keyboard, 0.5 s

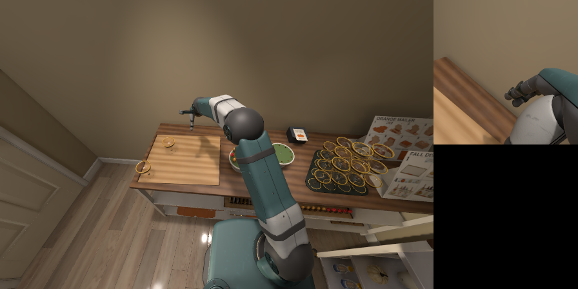R -153 593 669, -26 97 -3, -11 0 99, 96, tips 15 -9 124, 21 103 125, 4 104 126. Base. Camera 858, 0 77 64, 100 0 0

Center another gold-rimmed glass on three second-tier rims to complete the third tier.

> a116 f29 s16 q6 j2
